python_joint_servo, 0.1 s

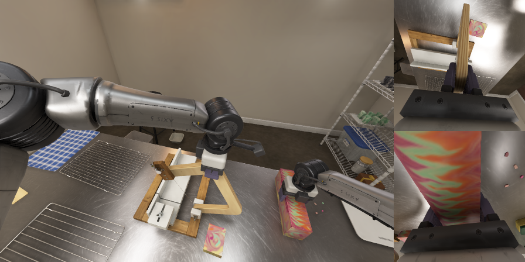R joints 95 30 -122 68 -74 65 -147, 641 -261 55, -1 0 -100, 1 -100 0, 63. L joints 124 18 -116 95 -59 77 -24, 508 50 299, 0 3 -100, -100 -1 0, 18. Torso joints 470. Base. Camera 243 23 651, 75 21 -63, 27 -96 0
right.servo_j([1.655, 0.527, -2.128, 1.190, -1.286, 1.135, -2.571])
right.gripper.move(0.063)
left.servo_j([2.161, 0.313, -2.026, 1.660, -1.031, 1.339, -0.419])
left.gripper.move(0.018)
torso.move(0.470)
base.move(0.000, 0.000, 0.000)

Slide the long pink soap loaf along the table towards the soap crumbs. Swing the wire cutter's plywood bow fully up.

right.servo_j([1.662, 0.530, -2.126, 1.194, -1.286, 1.138, -2.570])
right.gripper.move(0.051)
left.servo_j([2.127, 0.166, -2.021, 1.567, -1.021, 1.349, -0.371])
left.gripper.move(0.013)
